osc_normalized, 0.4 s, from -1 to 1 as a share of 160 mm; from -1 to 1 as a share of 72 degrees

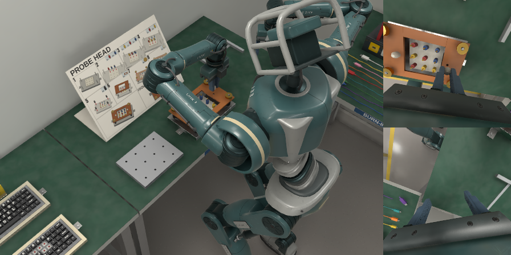R 316 -327 130, 0 0 -100, 79 61 0, 80. L 373 -64 100, -1 0 -100, 0 -100 0, 14. Base. Camera -385 871 1357, 43 -45 -78, -74 -68 -1

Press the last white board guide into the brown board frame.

[0.000, 0.000, 0.000, 0.000, 0.000, 0.000, -0.45, 0.000, -0.006, -0.042, 0.000, 0.000, 0.000, 0.99, 0.000, 0.000, 0.000]
